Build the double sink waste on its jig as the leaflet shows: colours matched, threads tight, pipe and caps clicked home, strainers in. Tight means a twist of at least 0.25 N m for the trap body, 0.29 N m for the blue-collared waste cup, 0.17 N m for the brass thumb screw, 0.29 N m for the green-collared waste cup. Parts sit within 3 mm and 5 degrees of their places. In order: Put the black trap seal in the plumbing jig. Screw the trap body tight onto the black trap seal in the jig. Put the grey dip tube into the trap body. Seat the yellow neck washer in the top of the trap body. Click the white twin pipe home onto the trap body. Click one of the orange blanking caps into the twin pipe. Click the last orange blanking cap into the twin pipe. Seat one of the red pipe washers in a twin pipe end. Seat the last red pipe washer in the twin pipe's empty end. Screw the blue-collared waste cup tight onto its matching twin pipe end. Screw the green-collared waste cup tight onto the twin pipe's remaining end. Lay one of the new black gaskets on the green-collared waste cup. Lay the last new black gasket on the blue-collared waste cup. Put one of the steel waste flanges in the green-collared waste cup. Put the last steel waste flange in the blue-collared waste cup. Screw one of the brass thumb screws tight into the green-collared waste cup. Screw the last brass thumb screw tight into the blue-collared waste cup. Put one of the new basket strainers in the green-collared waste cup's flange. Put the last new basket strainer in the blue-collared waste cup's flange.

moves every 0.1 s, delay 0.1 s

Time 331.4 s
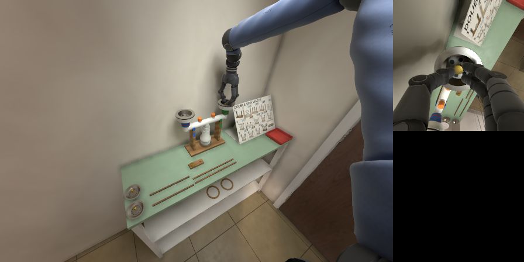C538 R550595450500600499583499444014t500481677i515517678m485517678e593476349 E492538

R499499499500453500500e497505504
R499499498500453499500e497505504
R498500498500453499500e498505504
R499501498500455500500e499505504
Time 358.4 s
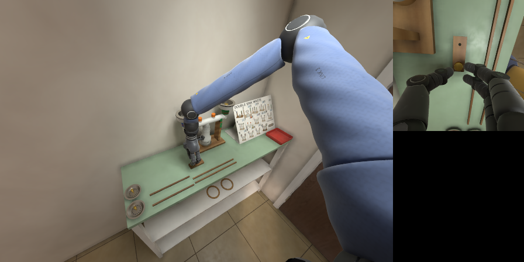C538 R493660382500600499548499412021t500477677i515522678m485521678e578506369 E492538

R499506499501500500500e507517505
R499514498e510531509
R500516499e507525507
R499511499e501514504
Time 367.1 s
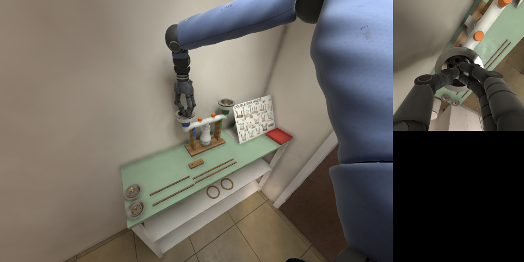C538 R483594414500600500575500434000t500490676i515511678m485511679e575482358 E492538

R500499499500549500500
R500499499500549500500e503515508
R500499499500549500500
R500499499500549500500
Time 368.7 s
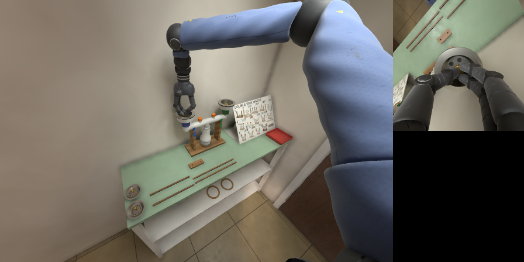C538 R484594414499600500409499541000t500491676i515511678m485512679e580495364 E492538

R499499498500544500500e496496499
R499499498500545500500
R499499498500544500500e498507504
R499499498499528500500
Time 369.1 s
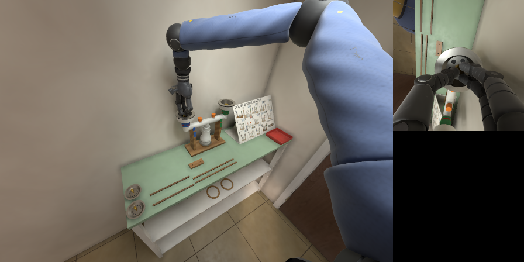C538 R484594414500600500454499589000t500491676i515511678m485511679e580495364 E492538

hold
R499499498500501500500
hold
hold
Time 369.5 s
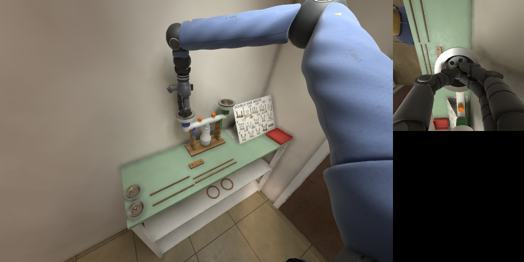C538 R484594414500600500462500593000t500491676i515511678m485512679e580495364 E492538

Re496497499
R499499498500499499500t500507496i500494497m500492496
R499498498t500498499i500501499m500500498e495492497
R499497498500496500500t500491500i500505500m500505499e496492497
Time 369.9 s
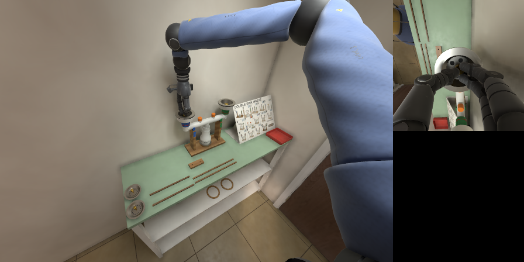C538 R484594413500600500462500592000t500491676i515511678m485512679e579492363 E492538

R499496498500482500500t500490501i500506500m500506499e498497499
R499496498500467500500
R499498500500457500500
R499499500500452500500t500499500m500501500e495490496
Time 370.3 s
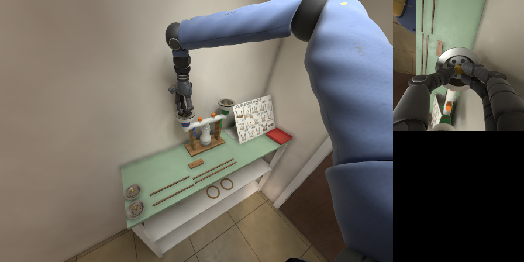C538 R484594414500600500426500568013t500481677i515517678m485517678e578490362 E492538

R499499499501450500500
R499498499501450500500t500501500
R500499499500451499500e493489494
R499499499500451499500
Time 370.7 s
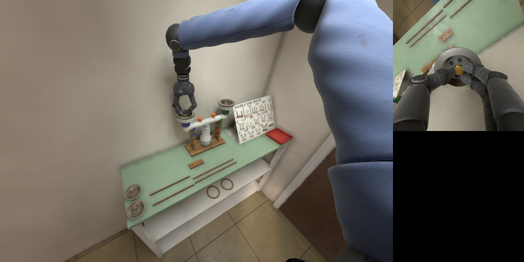C538 R484594414500600500400500500013t500482676i515517678m485517678e576484359 E492538

R498499499501451500500e493488494
R499498499501451500500
R500498499500451500500e493487493
R499498498500451500500
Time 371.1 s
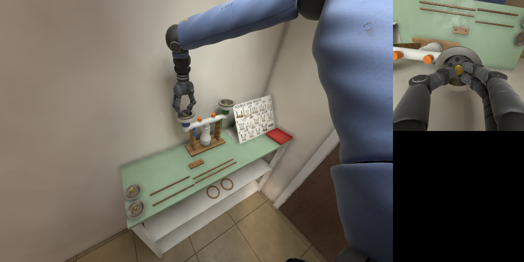C538 R484594414500600500426500432013t500482676i515517678m485517678e574477355 E492538

R499498498500450500500
R499499498501450500500e490487492
R499499499501449500500
R499498499501449500500
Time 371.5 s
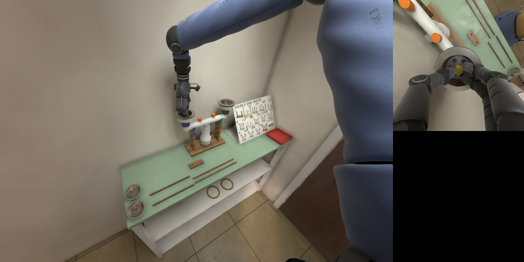C538 R484594414500600500494500400013t500482676i515517678m485517678e570471351 E492538

R499498499500449500500e486486491
R499499499500448500500
R499498499501448500500
R499498498501449500500e484486489
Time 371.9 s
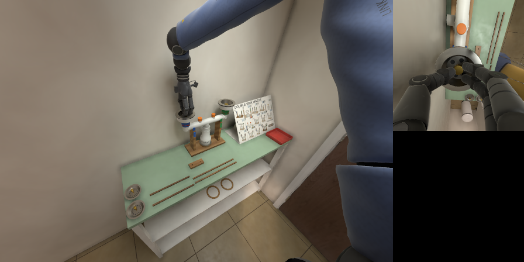C538 R484594414500600500566500424013t500482676i515517678m485517678e564464346 E492538

R499498498500449500500
R499498498500448500500
R499499499501448500500
R499499499501447500500e480487488
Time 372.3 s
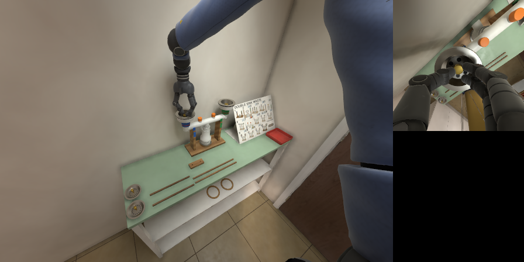C538 R484594414500600500600500492013t500482676i515517678m485517678e557457340 E492538

R499499499500448500500
R499498498500451500500e488496495
R499500498500452500500e498502502
R500501499500452500500e500504504
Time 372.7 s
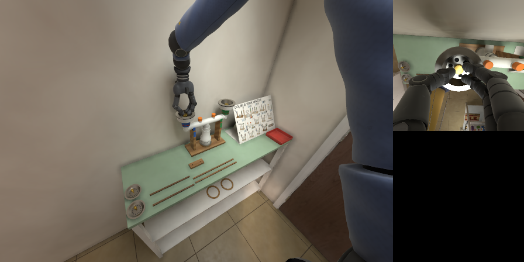C538 R484594414500600500578500563013t500482676i515517678m485517678e552453337 E492538

R499501499500458500500e499504504
R498500498500476500500
R498499498
hold
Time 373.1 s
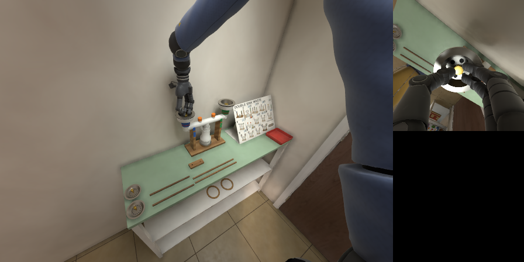C538 R484595414500600500547500588013t500482676i515517678m485517678e552453337 E492538

hold
Rt500505500i500496500m500496500e504506506
Re507508508
Rt500505500i500496500m500496500e507508509
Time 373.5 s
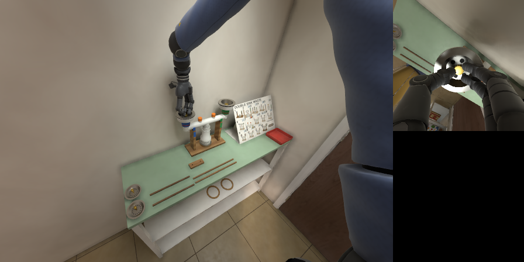C538 R484595414500600500548500588008t500485677i515515678m485515678e554454338 E492538

R499499499500501500500t500505500i500495500m500496500e506508509
Rt500505500i500495500m500496500e506509508
R499499499501504500500t500506499i500495500m500496500e506509508
R499499500501518500500t500505499i500500499m500496500e508511511
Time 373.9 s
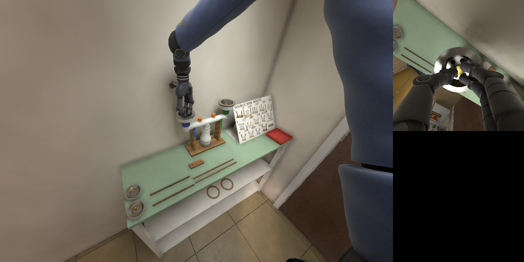C538 R484594414500600500550500587001t500488677i515512679m485511678e557457340 E492538

R500500500500533500500t500504498i500497498m500499499
R499500499500544500500t500507497i500495498m500496498
R499500499500550500500t500511494i500491496m500492496
R499500499500552500500t500512494i500490496
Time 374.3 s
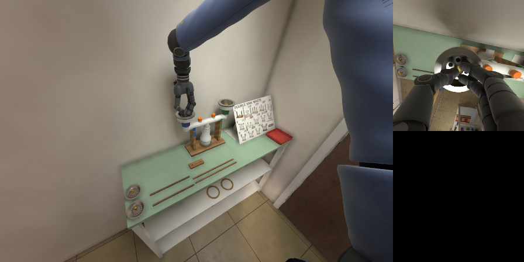C538 R484595414500600500590500543000t500490677i515511678m485510678e563463345 E492538

R499500499500552500500
R499500499500552500500e509519514
R499500499499552500500
R499500499499552500500
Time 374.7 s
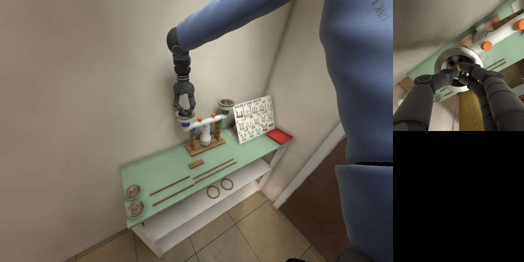C538 R484595414499600500594500467000t500490676i515511678m485510678e569470351 E492538

R500500499500552500500
R500500499500552500500e507517511
R500500499500551500500
R499500499500550500500
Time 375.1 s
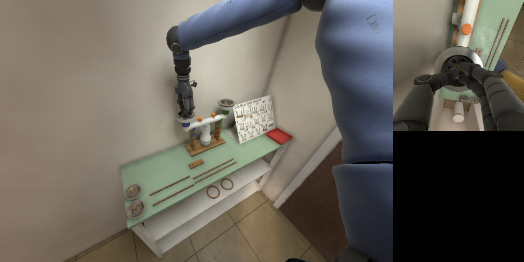C538 R484594414499600500545500411000t500490676i515511678m485510678e574477355 E492538

R499500499499550500500
R500500498499550500500e504517510
R500500498500550500500
R500500498500550500500
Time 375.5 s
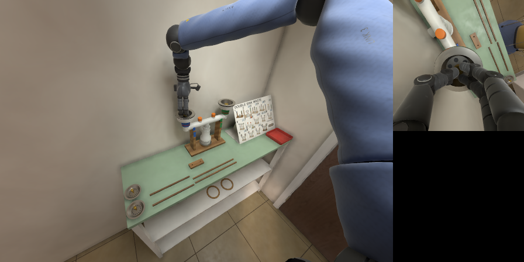C538 R484595414499600500472500404000t500490676i515511678m485510678e577483359 E492538

R500500498500549500500e503516509
R500500498499549500500
R499500498499550500500e501515508
R499500498500550500500
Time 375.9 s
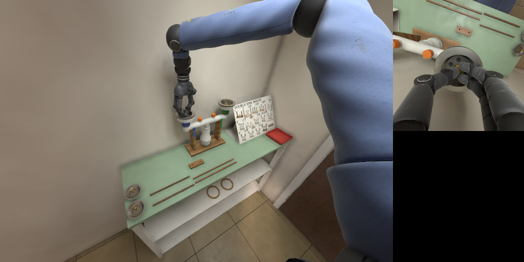C538 R484595414499600500414499448000t500490676i515511678m485511678e579489362 E492538

R499500498500550500500
R499500498499550500500e501514507
R499500498499549500500
R499500498500548500500e497503502
